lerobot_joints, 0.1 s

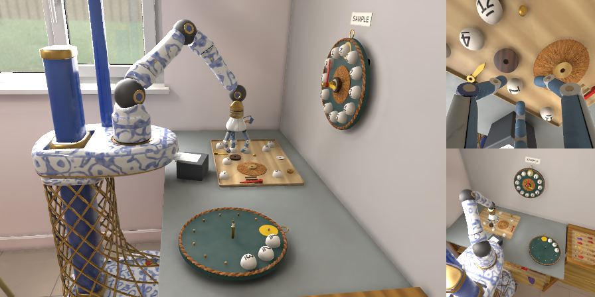R joints -45 47 -31 106 39 38 76, 482 162 76, 0 0 -100, 7 -100 0, 54, tips 0 -35 146, 30 17 146, -30 18 147. Torso joints 582. Base. Camera 244 -1245 660, 12 92 -38, 99 -12 3
{"j1.pos": -45.2, "j2.pos": 47.3, "j3.pos": -31.3, "j4.pos": 106.5, "j5.pos": 38.9, "j6.pos": 37.5, "j7.pos": 76.4, "grip.pos": 38, "thumb_x.pos": 0.0, "thumb_y.pos": -35.0, "thumb_z.pos": 146.5, "index_x.pos": 29.8, "index_y.pos": 17.1, "index_z.pos": 146.2, "middle_x.pos": -30.5, "middle_y.pos": 17.5, "middle_z.pos": 146.6, "t1.pos": 581.5, "forward.pos": 0.0, "left.pos": 0.0, "turn_left.pos": 0.0}

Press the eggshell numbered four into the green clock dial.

{"j1.pos": -49.8, "j2.pos": 50.7, "j3.pos": -31.5, "j4.pos": 100.6, "j5.pos": 39.6, "j6.pos": 40.2, "j7.pos": 85.1, "grip.pos": 38, "thumb_x.pos": 0.0, "thumb_y.pos": -34.6, "thumb_z.pos": 146.6, "index_x.pos": 29.6, "index_y.pos": 16.9, "index_z.pos": 146.4, "middle_x.pos": -30.6, "middle_y.pos": 17.5, "middle_z.pos": 146.5, "t1.pos": 581.5, "forward.pos": 0.1, "left.pos": 0.1, "turn_left.pos": 0.0}
